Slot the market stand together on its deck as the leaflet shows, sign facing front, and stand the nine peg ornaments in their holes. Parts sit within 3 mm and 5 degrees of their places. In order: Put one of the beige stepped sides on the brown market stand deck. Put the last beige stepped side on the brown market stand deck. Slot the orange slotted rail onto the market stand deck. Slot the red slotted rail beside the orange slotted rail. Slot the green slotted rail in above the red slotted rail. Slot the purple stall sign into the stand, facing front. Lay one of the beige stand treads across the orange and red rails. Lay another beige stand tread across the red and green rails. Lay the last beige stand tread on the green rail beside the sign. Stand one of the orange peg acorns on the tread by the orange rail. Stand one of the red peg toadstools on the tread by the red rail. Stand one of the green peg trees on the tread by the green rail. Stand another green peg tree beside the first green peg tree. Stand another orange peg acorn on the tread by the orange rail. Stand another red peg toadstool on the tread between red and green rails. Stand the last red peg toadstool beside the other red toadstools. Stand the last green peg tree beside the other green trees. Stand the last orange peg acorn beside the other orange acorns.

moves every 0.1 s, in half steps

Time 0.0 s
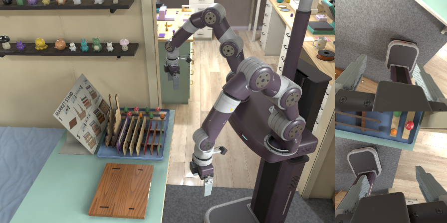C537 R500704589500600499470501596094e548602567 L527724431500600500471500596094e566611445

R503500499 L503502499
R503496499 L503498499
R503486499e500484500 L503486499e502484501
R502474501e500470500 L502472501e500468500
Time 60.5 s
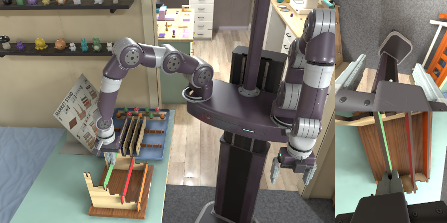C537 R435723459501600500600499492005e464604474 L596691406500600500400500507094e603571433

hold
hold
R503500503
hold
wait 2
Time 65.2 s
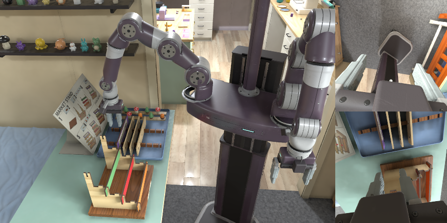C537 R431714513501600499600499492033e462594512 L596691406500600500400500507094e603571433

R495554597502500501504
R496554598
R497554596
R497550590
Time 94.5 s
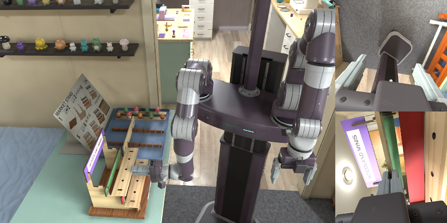C537 R454732458400501509501600501006e510664445 L596691406500600500400500507094e603570433

R479516506499498502500
R490508503
hold
hold
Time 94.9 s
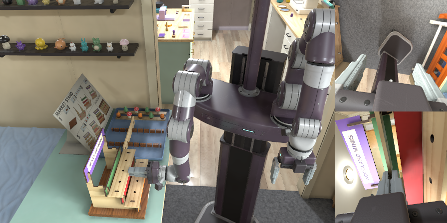C537 R451734458400500508500600501006e508666446 L596691406500600500400500507094e603570432

hold
hold
hold
R499502504
hold
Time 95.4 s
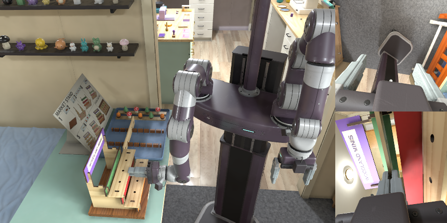C537 R451734458400500508500600501006e507666446 L596691406500600500400500507094e603570432

hold
R501500503
hold
R499502502
R497510503
R495516503
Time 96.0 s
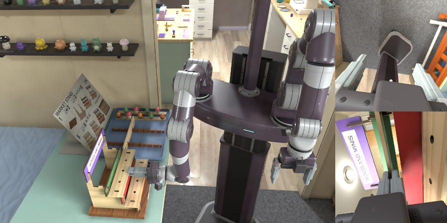C537 R451734458400500508500600500006e507667447 L596691406500600500400500507094e603570432

R497516503
R499512502
R501510503
R501510503
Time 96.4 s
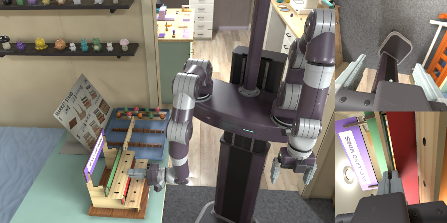C537 R450736458400499508499600501006e507669447 L596691406500600500400500507094e603570432

hold
hold
hold
R501504503
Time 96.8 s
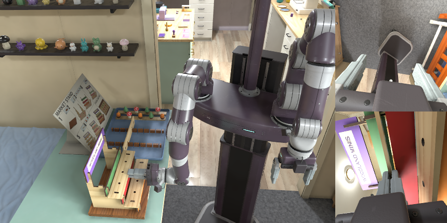C537 R450737458400498508498600501006e507670448 L596692406500600500400500507094e602570432

R501500503
R501496503
R501494503
R501496503500500500500
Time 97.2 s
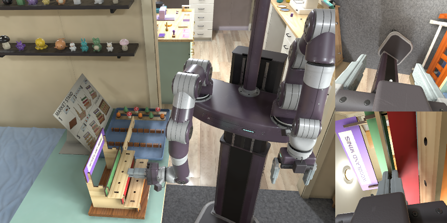C537 R450736458400500508500600501006e507668447 L596692406500600500400500507094e602570432

hold
hold
hold
R499506502
R501508503499500497500
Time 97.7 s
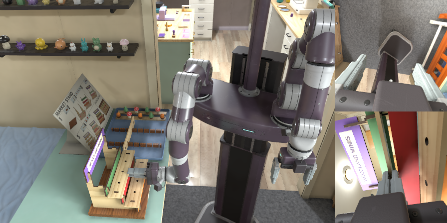C537 R451736458400500508500600501006e507668447 L596691406500600500400500507094e603570432

R501510503499500496500
R502510501
hold
hold
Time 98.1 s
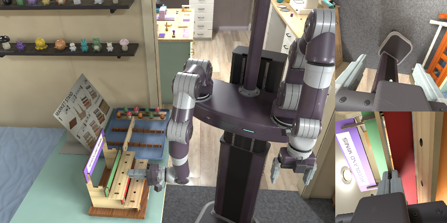C537 R451737458400502508502600500006e507668447 L596691406500600500400500507094e603570432

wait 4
R501502503
hold
hold
hold
R501506503
R501512503
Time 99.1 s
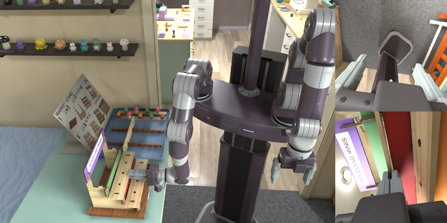C537 R451738458400502508502600500006e507669447 L596691406500600500400500507094e603570432

hold
hold
R501504503499500497514
hold
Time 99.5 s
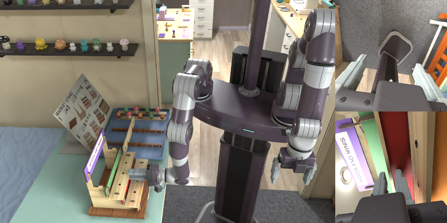C537 R451739459400502508503600500020e507670448 L596692406500600500400500507094e602570432

hold
hold
R504500501
R521496501
R537492502501500498500
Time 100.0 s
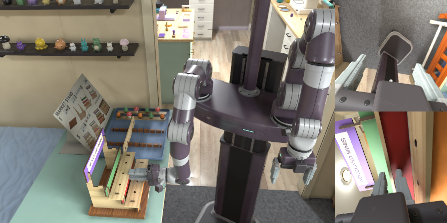C537 R452738458400503508503600500020e509669447 L596691406500600500400500507094e603570432

R532488513499500485500
R516488529497500472500
R506490538497500465500
R501492540497502465500
